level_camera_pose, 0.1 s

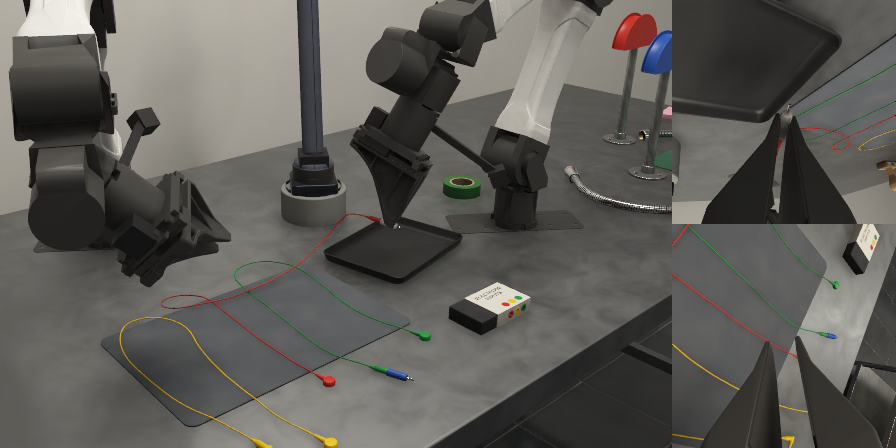R -125 332 721, 67 69 26, 73 -69 -4, 16. L 75 389 906, -48 87 -11, -27 -27 -93, 7. Camera 461, 0 40 92, 100 0 0
R469583430567569526573431496016 L519597476452587489473473407007

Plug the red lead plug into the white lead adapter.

L522598482462592494475483405000
